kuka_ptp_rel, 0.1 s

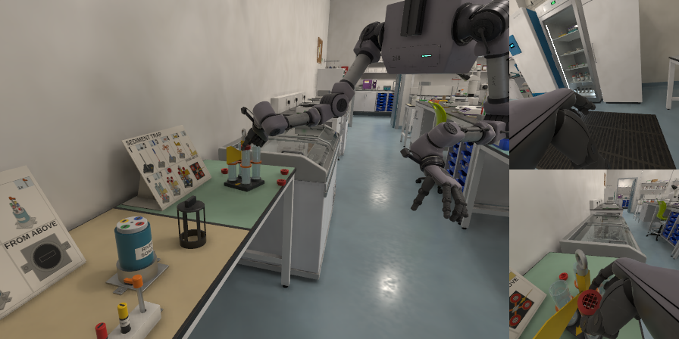R joints 33 -4 50 -47 -96 157, 567 -385 999, 40 -40 -82, -78 -62 -8, 26, tips 14 17 124, 23 72 125, 5 45 63, -12 42 56, -28 40 51. L joints -29 4 122 134 67 -82, 325 315 931, 44 12 -89, -16 -96 -21, 96, tips 15 12 123, 26 -105 124, 5 -106 125, -16 -106 122, -40 -102 103. Torso joints 629. Base. Camera 1110 779 1284, -43 -86 -29, -89 45 0

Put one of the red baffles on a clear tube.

R: PTP_REL {A1 -0.16, A2 0.05, A3 1.34, A4 -0.07, A5 -0.78, A6 -0.89}
R: GRIP(30.2)
R: SET_thumb({thumb_x 0.0, thumb_y -3.2, thumb_z 0.0})
R: SET_index({index_x 1.2, index_y 4.4, index_z 0.1})
